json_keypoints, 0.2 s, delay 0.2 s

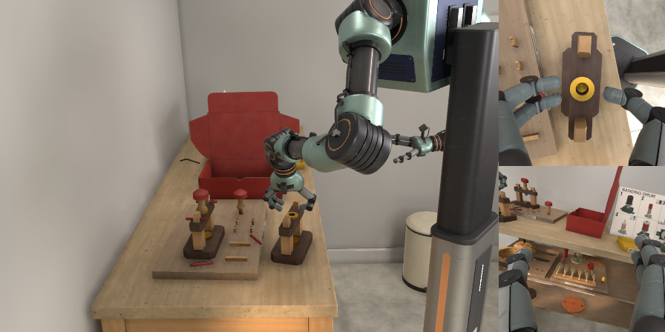R 296 -332 138, 66 75 -7, 74 -63 24, 126, tips 0 -75 146, 12 74 147, -12 74 147. L 266 265 130, 17 -35 -92, -90 -43 0, 48, tips 0 33 129, 12 -31 131, -12 -31 131. Base. Camera -543 1222 727, 67 -66 -35, -71 -70 -5
{"right": {"points": [216.5, -421.9, 146.6, 242.1, -286.2, 120.9, 349.9, -378.6, 155.3], "thumb": [0.0, -74.9, 145.6], "index": [11.5, 73.7, 146.7], "middle": [-11.5, 73.7, 146.7]}, "left": {"points": [245.4, 306.9, 240.8, 235.1, 250.4, 130.1, 296.1, 279.4, 130.3], "thumb": [0.0, 33.2, 129.2], "index": [11.5, -31.4, 130.7], "middle": [-11.5, -31.4, 130.8]}, "base": [0.0, 0.0, 0.000]}

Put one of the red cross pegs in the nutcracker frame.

{"right": {"points": [216.1, -422.2, 146.6, 241.8, -286.5, 120.9, 349.5, -379.0, 155.4], "index": [11.5, 73.6, 146.8], "middle": [-11.5, 73.6, 146.8]}, "left": {"points": [246.5, 306.8, 244.2, 234.6, 250.7, 132.9, 298.4, 281.8, 133.0], "thumb": [0.0, 35.2, 132.2], "index": [11.5, -36.5, 135.7], "middle": [-11.5, -36.5, 135.8]}, "base": [0.0, 0.2, 0.000]}
